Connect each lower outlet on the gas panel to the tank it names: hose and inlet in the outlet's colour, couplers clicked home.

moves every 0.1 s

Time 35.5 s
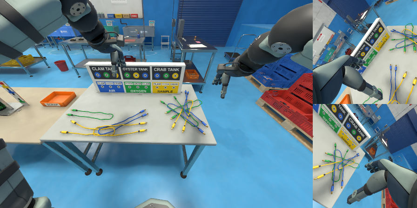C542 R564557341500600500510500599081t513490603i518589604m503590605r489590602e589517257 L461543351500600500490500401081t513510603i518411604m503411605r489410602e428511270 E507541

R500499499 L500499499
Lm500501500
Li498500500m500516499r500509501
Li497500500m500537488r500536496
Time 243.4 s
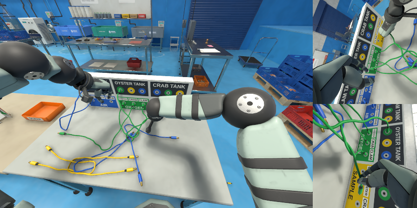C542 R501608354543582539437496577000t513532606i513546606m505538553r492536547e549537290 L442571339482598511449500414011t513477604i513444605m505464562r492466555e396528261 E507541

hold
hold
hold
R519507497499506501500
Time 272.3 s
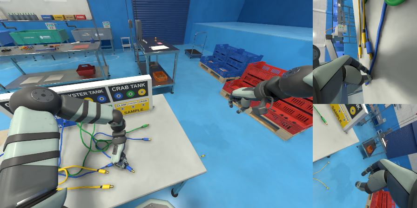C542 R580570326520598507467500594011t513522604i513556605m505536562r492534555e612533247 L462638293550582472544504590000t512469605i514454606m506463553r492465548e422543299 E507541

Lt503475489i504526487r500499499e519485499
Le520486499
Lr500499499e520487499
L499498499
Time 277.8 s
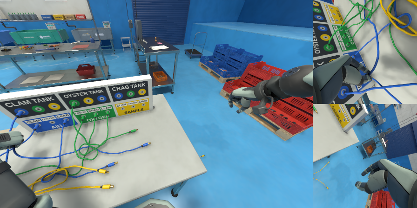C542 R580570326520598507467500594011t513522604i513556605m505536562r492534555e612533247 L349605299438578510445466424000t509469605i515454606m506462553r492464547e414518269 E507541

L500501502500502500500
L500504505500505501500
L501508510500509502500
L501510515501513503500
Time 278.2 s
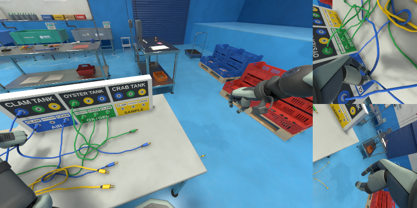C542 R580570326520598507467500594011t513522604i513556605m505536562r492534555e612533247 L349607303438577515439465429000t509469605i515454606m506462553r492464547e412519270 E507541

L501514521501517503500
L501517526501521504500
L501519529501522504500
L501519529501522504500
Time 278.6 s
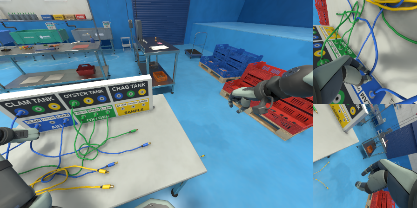C542 R580570326520598507467500594011t513522604i513556605m505536562r492534555e612533247 L349615315442574535422462450000t509469605i515454606m506462553r492464547e405526273 E507541

L500519527500520504500
L499516523500516503500
L499513518501510502500
L500509513501506502500
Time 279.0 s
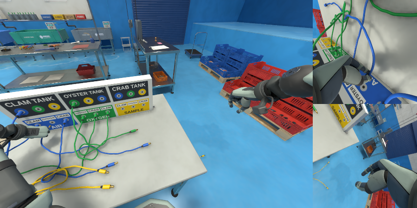C542 R580570326520598507467500594011t513522604i513556605m505536562r492534555e613533247 L349622325447571546415459467000t509469605i515454606m506462553r492464547e399536276 E507541

L500505508
L500502504500501500500
L500501501
hold
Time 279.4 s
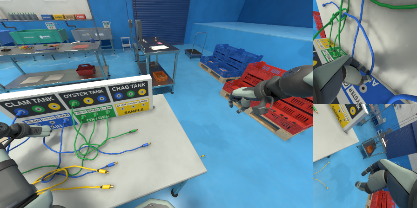C542 R580570326520598507467500594011t513522604i513556605m505536562r492534555e613533247 L348623327448571547415459468000t509469605i515454606m506462553r492464547e398538277 E507541

hold
hold
L499498500
L497498502
L495498504
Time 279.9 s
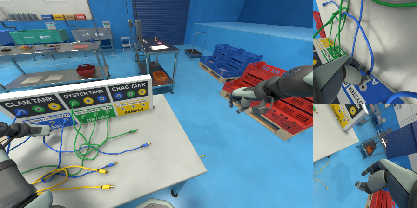C542 R580570326520598507467500594011t513522604i513556605m505536562r492534555e612533247 L347623328448571547415458468000t509469605i515454606m506462553r492464547e398538277 E507541

L493497505
L494497505
L497498503
L499499501
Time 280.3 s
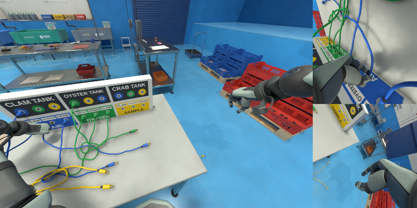C542 R580570326520598507467500594011t513522604i513556605m505536562r492534555e613533247 L345623330448571547415459468000t509469605i515454606m506462553r492464547e396540276 E507541

hold
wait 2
L501499500
L500499501
L499498503
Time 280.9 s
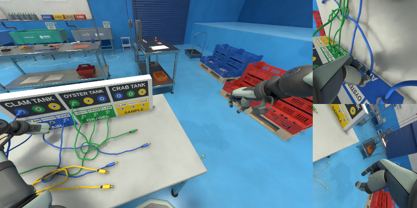C542 R580570326520598507467500594011t513522604i513556605m505536562r492534555e613533247 L345623330448571547415459468000t509469605i515454606m506462553r492464547e396541277 E507541

L499498504
L501498506501501501500t504485495i501515494
L502498507501502501500t505483494i502518493
L504497507502502501500t504480493i503520492
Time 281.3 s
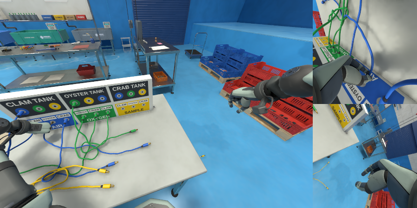C541 R580570326520598507467500594011t513522604i513556605m505536562r492534555e612533248 L345623332448571547415458469000t511470605i514455606m506462553r492464547e395541278 E507541

L505496507503503501500t504477491i504521490
L506496508503503501500t504474490i504523489
L506496508503503501500t504472488i504524488
L505496507502503501500
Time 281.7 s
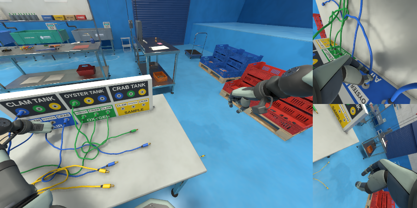C541 R580570327520598507467500594011t513522604i513556605m505536562r492534555e612533248 L347622333449570550414458471000t513471606i515456606m506462553r492464547e396541278 E507541

L503497507502503501500t503472488
hold
L500498506
hold
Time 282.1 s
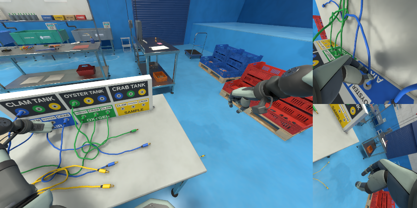C541 R580570327520598507467500594011t513522604i513556605m505536562r492534555e612533248 L348622333450569551414458472000t515470605i515456606m506462553r492464547e397540278 E507541

hold
L500499503
L500499501
L501499498
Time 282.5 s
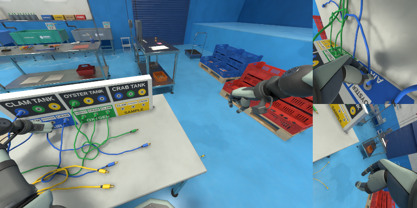C542 R580570326520598507467500594011t513522604i513556605m505536562r492534555e612533247 L348622333450569552414458472000t515470605i515456606m506462553r492464547e397540278 E507541

L502498496
L503497496
L503497496t500480492i503518492
Lt499486495i502513495
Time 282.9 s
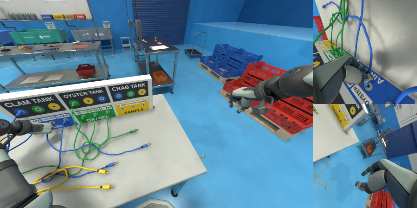C542 R580570326520598507467500594011t513522604i513556605m505536562r492534555e613533247 L349621331450569552414458472000t514470605i514455606m506462553r492464547e398539278 E507541

hold
hold
hold
L501499499
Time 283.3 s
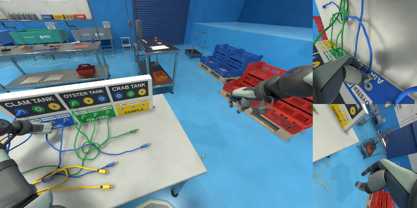C542 R580570326520598507467500594011t513522604i513556605m505536562r492534555e613533247 L349621331450569552414458472000t514469605i516455606m506462553r492464547e398538277 E507541

hold
L499500498
L497501497
L496501497
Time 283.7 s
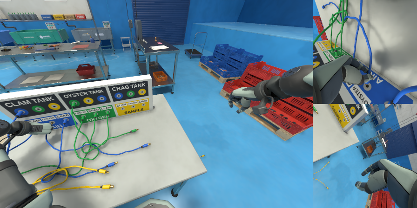C542 R580570326520598507467500594011t513522604i513556605m505536562r492534555e612533247 L348622331450569552414458472000t514469605i516455606m506462553r492464547e397539277 E507541

L497500498
hold
L500499499
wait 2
L500499500
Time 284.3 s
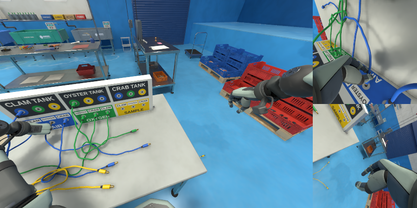C542 R580570326520598507467500594011t513522604i513556605m505536562r492534555e613533247 L347622331450569552414458472000t514469605i516455606m506462553r492464547e396540277 E507541

L500499501
L499499503
L499498504
L500498505502500500500
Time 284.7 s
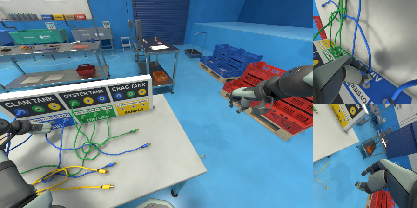C542 R580570326520598507467500594011t513522604i513556605m505536562r492534555e613533247 L347622332450569552414458472000t514469605i516455606m506462553r492464547e396540277 E507541

L502498504503501501500
L503498503503502501500
L503497503503502501500t500483494i500516493
L502498503t500481493i501518492
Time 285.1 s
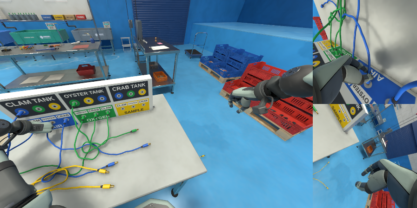C542 R580570326520598507467500594011t513522604i513556605m505536562r492534555e612533247 L348621334450566556414458472000t515469605i517455606m506462553r492464547e396541277 E507541

Lt500479492i500520491
Lt500477490i501522489
Lt501475489i504524488
Lt502474488i504526487
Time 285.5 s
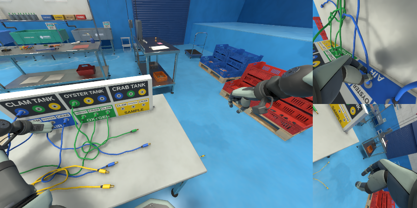C542 R580570326520598507467500594011t513522604i513556605m505536562r492534555e612533247 L348622334450566556414458472000t514468605i514456606m506462553r492464547e396541277 E507541

L500498503501500501500
L500498504502500501500t501475489i504524488
L500497505
L500497506502501500500
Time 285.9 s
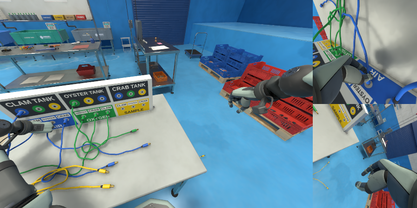C541 R580570326520598507467500594011t513522604i513556605m505536562r492534555e612533247 L348621334449565556414458471000t514468605i514456606m506462553r492464547e396541278 E507541

L500497507
L500498507
L500498507501501501500
L500497508
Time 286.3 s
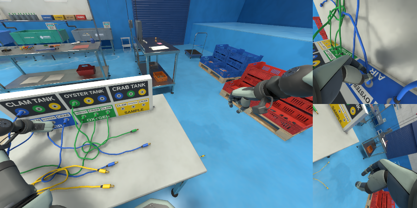C541 R580570326520598507467500594011t513522604i513556605m505536562r492534555e612533248 L348621336450565557414458471000t515468605i515457606m506462553r492464547e396541278 E507541

hold
hold
L499497509t501471486i505527485
L499496511t502468483i506530482
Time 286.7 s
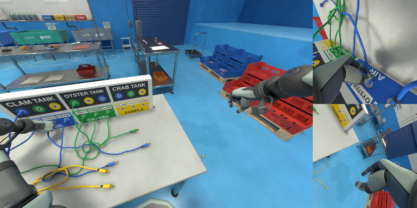C541 R580570327520598507467500594011t513522604i513556605m505536562r492534555e612533248 L347622336450565556414458472000t515468605i515457605m506462553r492464547e396542278 E507541

L499496513
L499496516
L499495517i506529482
L499495518
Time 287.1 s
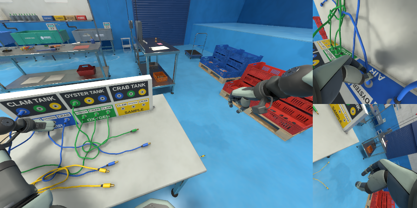C541 R580570327520598507467500594011t513522604i513556605m505536562r492534555e612533249 L347622337450566556414459472000t517468605i515459605m506462553r492464547e395542279 E507541

hold
hold
L499495515i505527483
L499496511t498477489i503518489m500500502r500501502
L499496508t497495497i500500498m500500505r500501504
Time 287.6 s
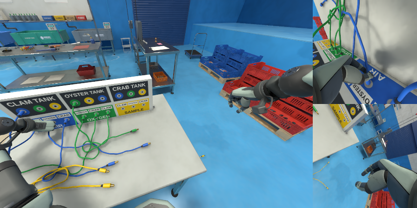C541 R580570327520598507467500594011t513522604i513556605m505536562r492534555e612533248 L347622337450566556414459472000t517468605i515459605m506462553r492464547e395542279 E507541

L499497505t496508500i498487501m500502507r500500506
L500498502t495510500i498485501m500501507r500500506
L500498500t494504501i498491502r500501504
L501499498t493504500i498495500r500501503
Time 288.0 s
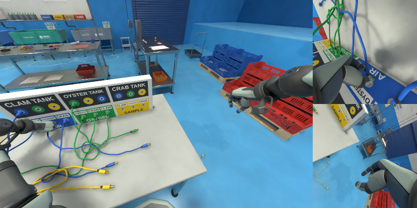C542 R580570326520598507467500594011t513522604i513556605m505536562r492534555e613533247 L347622336450565558414458472008t514475605i513447605m506464561r492465554e396542277 E507541

Lt495505500i499497500m500500501
Lt497507499i500496500
Lt500504499
Lt502500500
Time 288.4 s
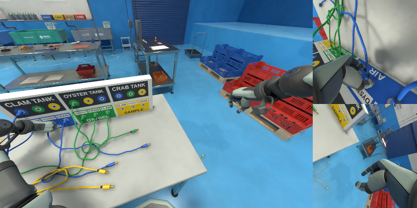C542 R580570326520598507467500594011t513522604i513556605m505536562r492534555e613533247 L347622335450564558414458472015t510481604i513443606m506464562r492466555e396542277 E507541

L500499499
hold
Lt501499500
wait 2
L502498498
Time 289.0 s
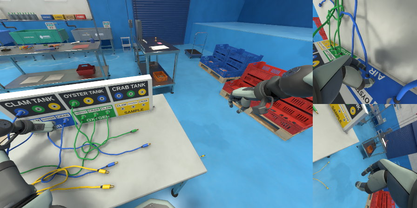C542 R580570326520598507467500594011t513522604i513556605m505536562r492534555e613533247 L347622335450564558414458472013t512479604i513443606m506464562r492466555e395542277 E507541

L503497497
L503496497500500499500
L503496496
hold
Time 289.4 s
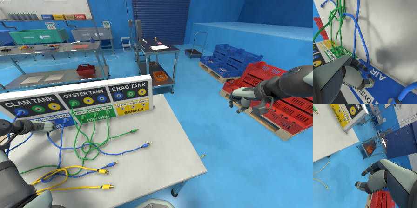C542 R580570326520598507467500594011t513522604i513556605m505536562r492534555e613533247 L348621334450565558413459472013t512479604i513443606m506464562r492466555e396540277 E507541

hold
hold
Lt500496500i500504500
Lt500495500i500506500
Lt500495500i500506500
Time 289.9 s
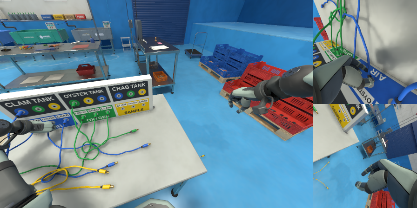C542 R580570326520598507467500594011t513522604i513556605m505536562r492534555e613533247 L348621334450565558413459472009t512476604i513446606m506464562r492466555e396540277 E507541

Lt500495500i500506500
Lt500496500i501506500
Lt500496500i501507500
Lt500495500i501507499
